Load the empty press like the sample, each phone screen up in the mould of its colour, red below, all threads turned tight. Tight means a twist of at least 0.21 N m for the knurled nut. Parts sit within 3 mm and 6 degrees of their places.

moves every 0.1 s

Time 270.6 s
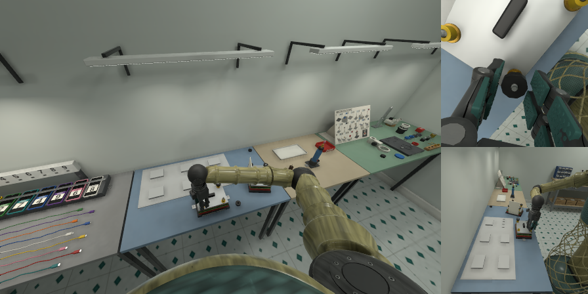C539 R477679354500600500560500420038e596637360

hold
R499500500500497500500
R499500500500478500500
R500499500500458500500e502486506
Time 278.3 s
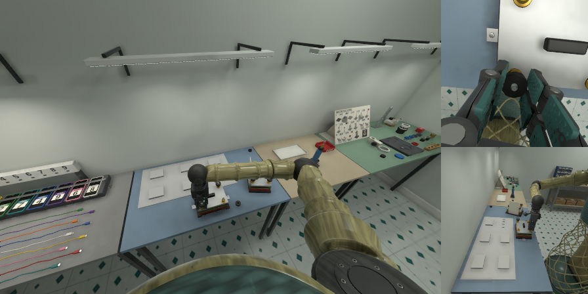C539 R477679354500600499600500506027e597627365

R500500500500525500500
R499500500500525500500
R499500500500525500500
R499500500500525500500e499510495
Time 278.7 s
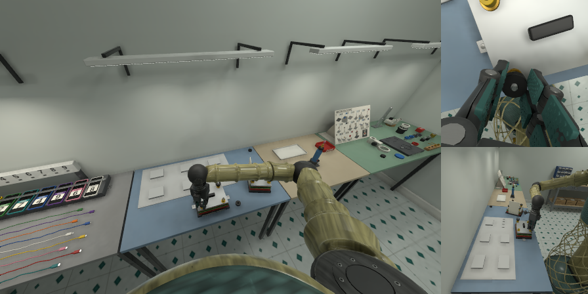C539 R477679354500600499595500468027e597630363

R499500500500524500500
R499500500500524500500
R499500500500525500500e499509496
R499500500499525500500
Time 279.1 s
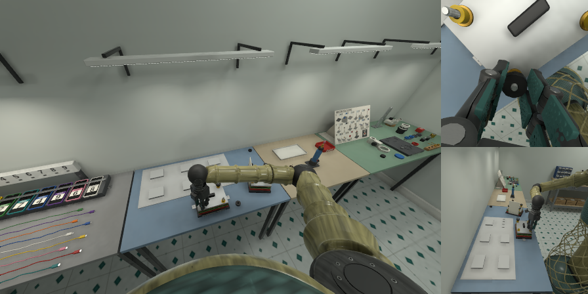C539 R477679354500600500576500435027e597634361

R499500500499523500500
R499500500500514500500
hold
hold
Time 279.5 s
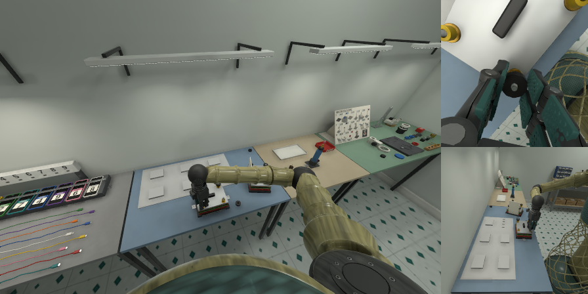C539 R477679354499600499560500420027e596636360

R499500500500500500511
hold
hold
hold
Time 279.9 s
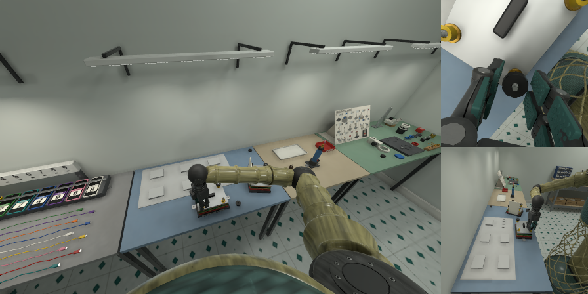C539 R476679354499600499560500420038e596636360

R500500499500496500500e499502499
R500500500500478500500e500495502
R500500500500458500500
R500499500500450500500e501482509
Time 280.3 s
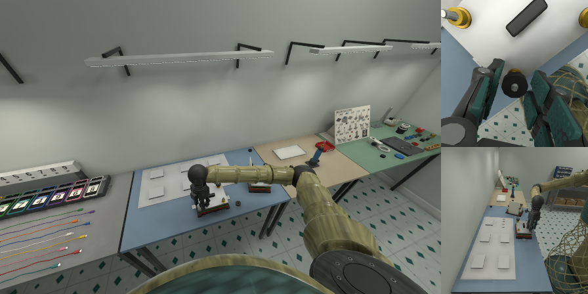C539 R476679354500600499583500444038e596633362

R500499499500448500500
R500499500501448500500e501484508
R500499500501448501500
R500500500500448500500e501485506
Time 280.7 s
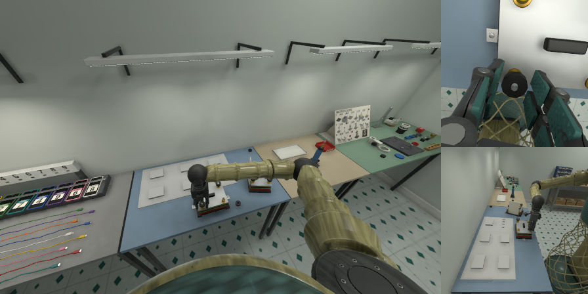C539 R477679354500600500598500520038e597625365

R499499500500448500500
R499500499500449500500e499485506
R500500500500449500500
R500499500500460500500e500490504
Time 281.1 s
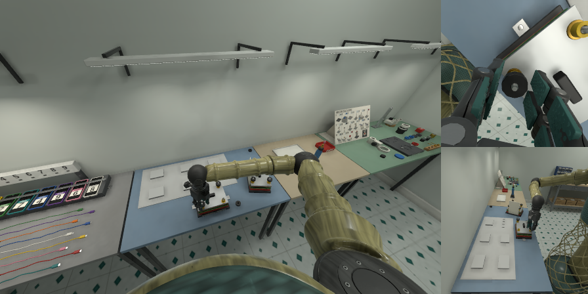C539 R477679354500600500554500584038e596619368

R499499500500481500500
hold
R500500500
hold
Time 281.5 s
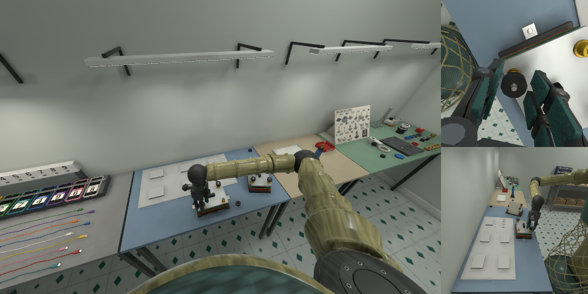C539 R477679354500600500539500592038e596618369

hold
R500500499500511500480
R499500500500521500500
R499499500500524500500
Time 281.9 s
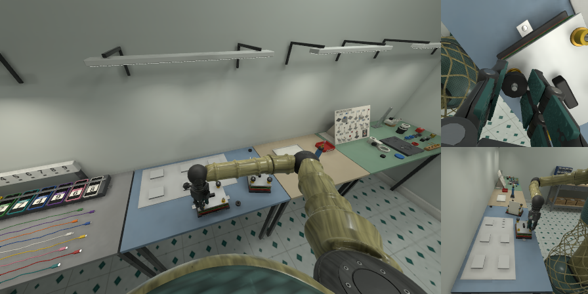C539 R477679354500600500557500582029e596619368

R499499500500525500500e501508497
R499499500500525500500
R499499500500524500500
R499499500500518500500
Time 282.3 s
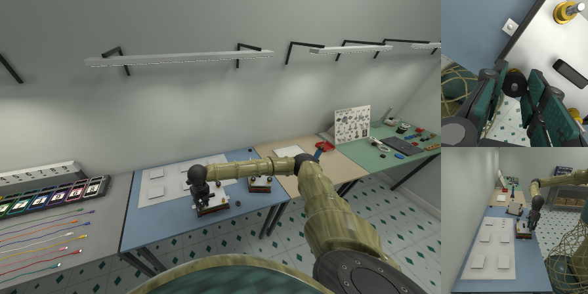C539 R477679354500600500582500557029e596622367

R500499500500512500500e501506497
R500499500500509500500
R500499500500508500500
R499499500500509500500
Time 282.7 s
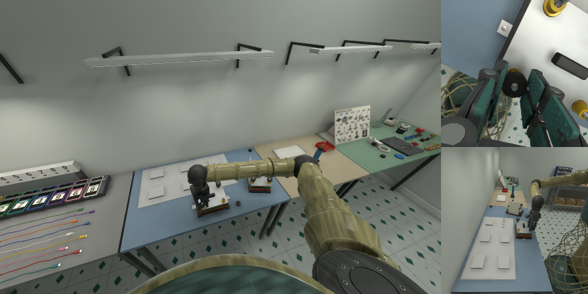C539 R477679354500600500589500545029e597624366

R499499500500509500500
R499499500500508500500
R500499500500508500500
R500499500500509500500
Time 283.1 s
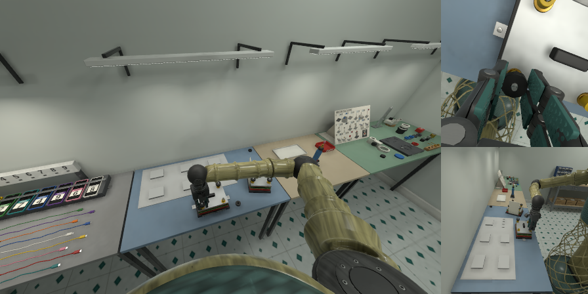C539 R477679354500600500594500534029e597624366

R500499500500509500500
R500499500500509500500
R500499500500509500500e501506498
R500499500500509500500
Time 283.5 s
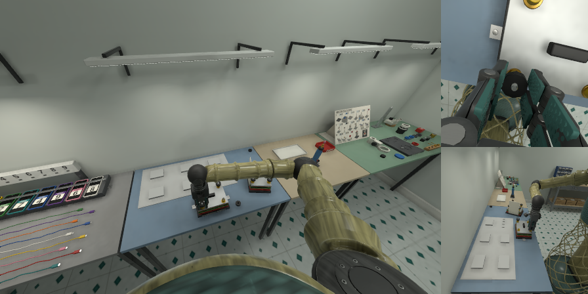C539 R477679354500600500598500521029e597625366

R499499500500509500500
R499499500500509500500
R500499500500509501500
R500499500500508500500
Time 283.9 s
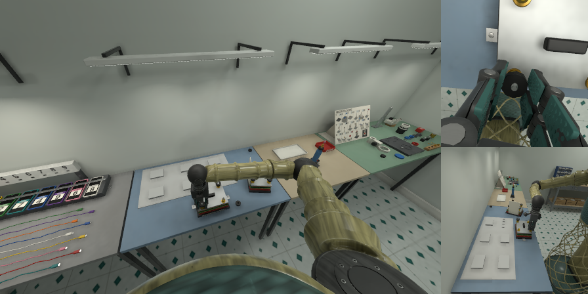C539 R477679354500600500600500508029e597626365

R500499500500508500500
R499499500500509500500
R500499500500509500500
R500499500500509500500
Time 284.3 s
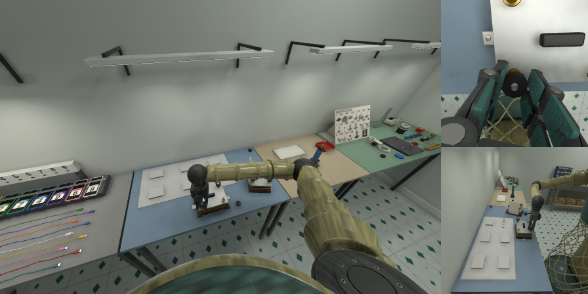C539 R477679354500600500600500496029e597627365

R500499500500509500500
R500499500500509500500e501506497
R500499500500509500500
R500499500500509500500
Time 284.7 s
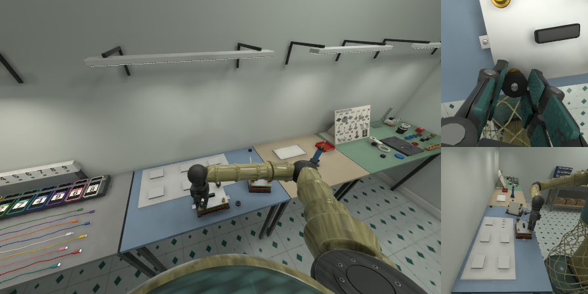C539 R477679354500600500599500484029e597629364

R500499500500509500500
R500500500500500500500
hold
hold
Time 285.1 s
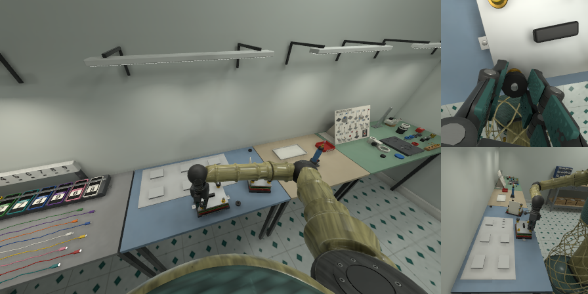C539 R477679354500600499598500482028e597629364

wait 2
R500500500500501500500
R500500500500507500500
R500500500500512500500
R500500500500509500500
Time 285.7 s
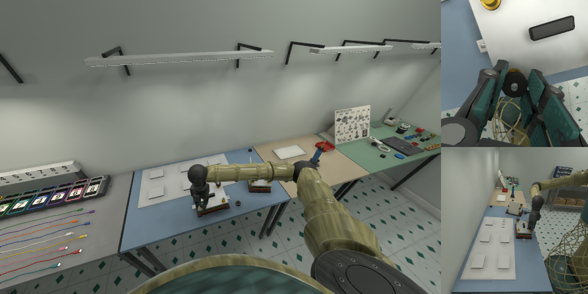C539 R477679354500600499596500472028e597630364

hold
hold
R500500500500509500500e499506497
R500500500500515500500
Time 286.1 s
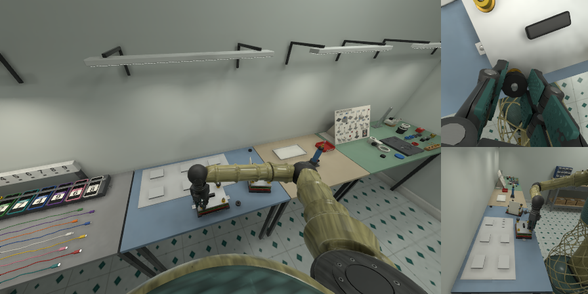C539 R477679354500600499593500464028e597631363

R500500500500511500500
R500500500500505500500
hold
hold
R500500500500501500512
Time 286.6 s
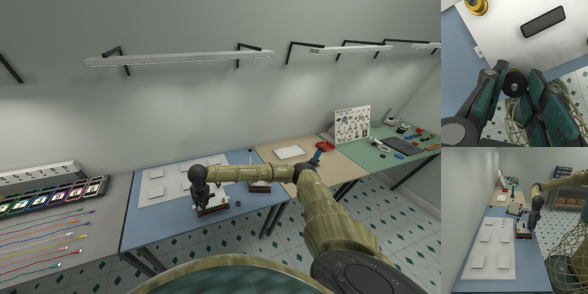C539 R477679354500600499591500458028e597632363

hold
hold
hold
R500495499500499500500
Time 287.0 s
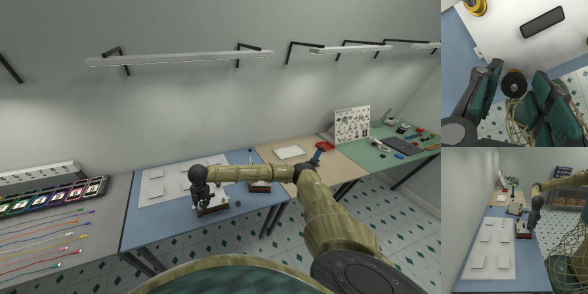C539 R477679354500600499590500457040e597632363

R501487500500498500500
R505483502500492500503
R512484503500481500500e512485502
R519488504500472500500e519484499
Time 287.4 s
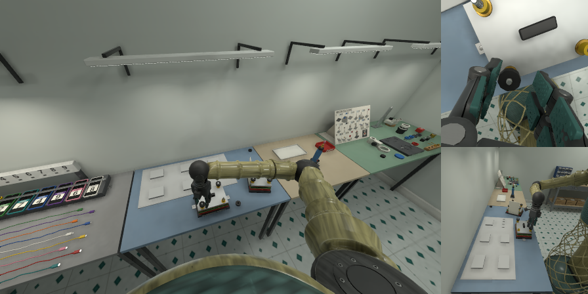C539 R480673355500600500596500471043e599627364

R524493506500465500500e524483496
R525497506500462499500e526480496
R525499507500462500500e526481494
R525499507500462500500e527483492
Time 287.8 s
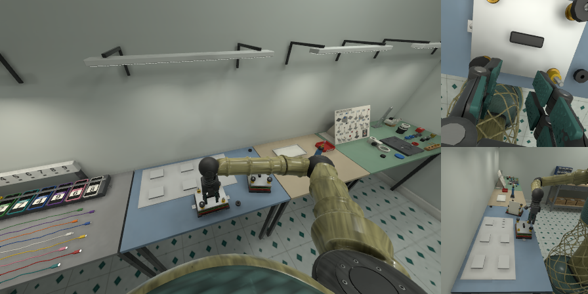C539 R490671358500600500596500527043e611619362

R526500506500462500500e525483491
R526500506500461500500e525484490
R525500506500461500500e524485489
R525500507500461499500e524485489
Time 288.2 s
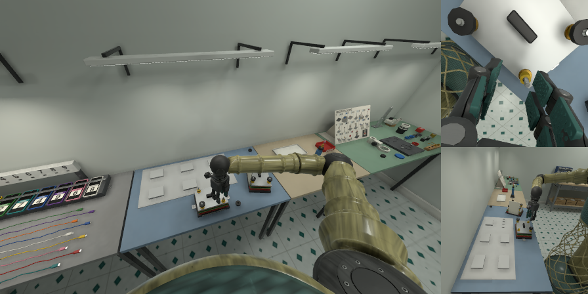C539 R502671360500600500565500576043e622612357

R525500507500462500500e523485488
R525506507500462500500e523487487
R525514507500462500500e522492485
R525522507500461500500e520494485
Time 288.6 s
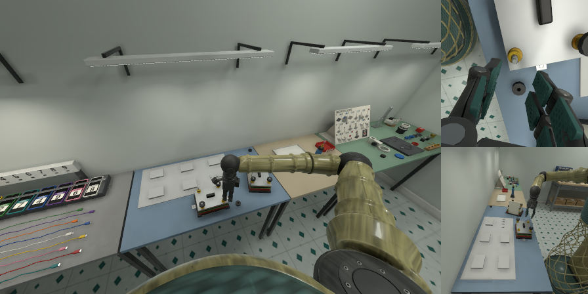C539 R513674364500600500512500599043e633606351

R525530506500461500500e518498485
R524532506500464500500e515500486
R521529505500469500500e513500488
R516523505501475500500
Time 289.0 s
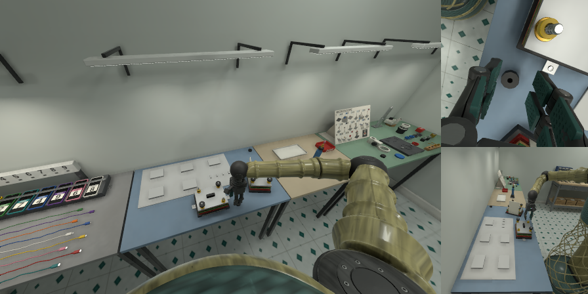C539 R524687367500600499459501591043e640605345

R512516503501482500500
R507509501500489499500
R502503500500495500500
hold
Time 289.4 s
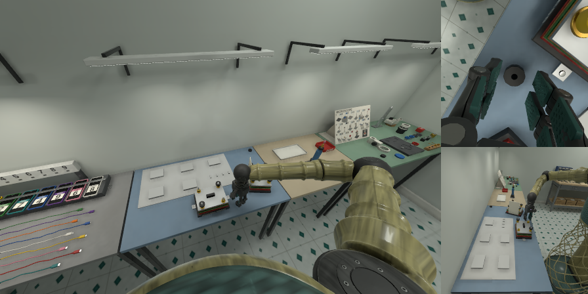C539 R527692368500600500442500581043e642605344

hold
hold
R500506500
R500511500
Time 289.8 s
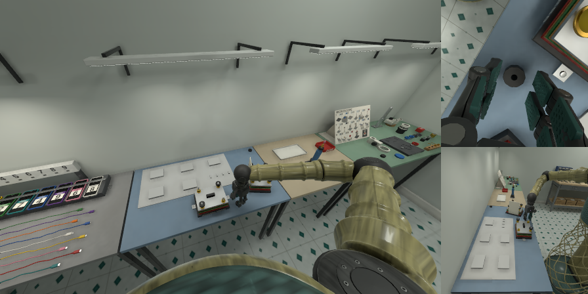C539 R527694368500600500442500582043e642605344

R500513499500501500500
R500512499
R500510500
R499508500
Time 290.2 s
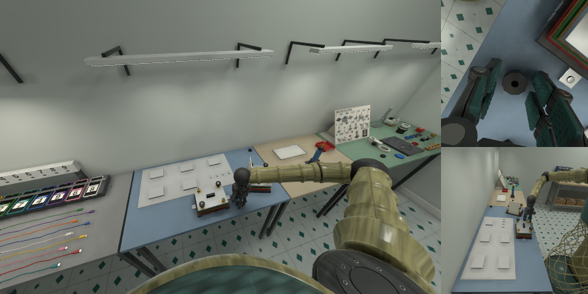C539 R527699368500600500443500582043e641607344

R499505500
R500501500
hold
R500499500500500500477
